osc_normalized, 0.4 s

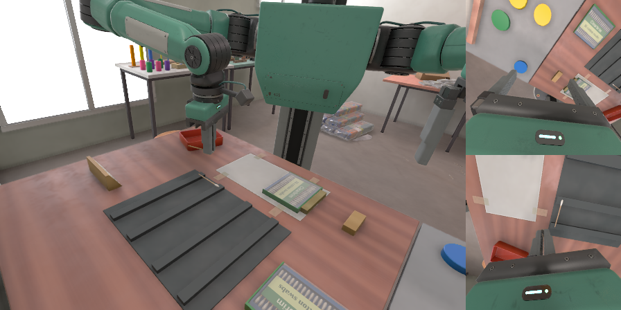R 472 -162 78, -6 0 -100, 100 -6 -6, 4. L 598 258 212, 0 0 -100, 0 -100 0, 110. Camera 946 56 351, -83 -28 -49, -35 94 6

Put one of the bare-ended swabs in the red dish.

[-0.473, -0.313, -0.042, -0.001, 0.018, 0.122, 0.88, 0.000, 0.000, 0.000, 0.000, 0.000, 0.000, -1.00]
